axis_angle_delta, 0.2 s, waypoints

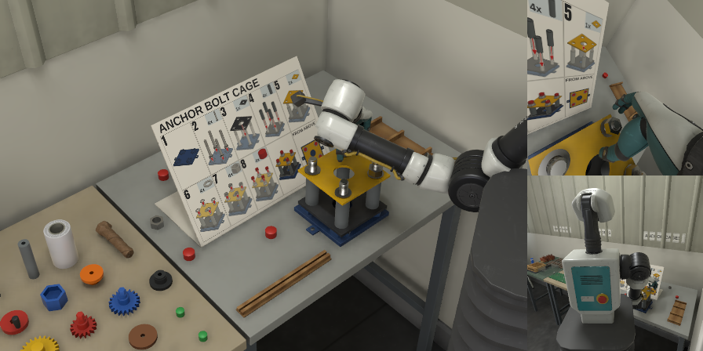R 468 -327 155, -2 1 -100, 5 -100 -1, 76, tips 15 1 124, 24 92 125, 6 92 125, -10 40 66, -22 39 60. Base. Camera 163 989 1237, 27 -70 -66, -94 -34 -2

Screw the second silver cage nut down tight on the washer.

position: 0.1 -2.2 0.3; gripper: 7.5; thumb: 0.0 0.0 0.0; index: 0.0 0.0 0.0; middle: -0.1 0.0 0.1; ring: 0.0 0.0 -0.1; little: 0.0 0.0 -0.1
base: 0.0 0.0 0.0
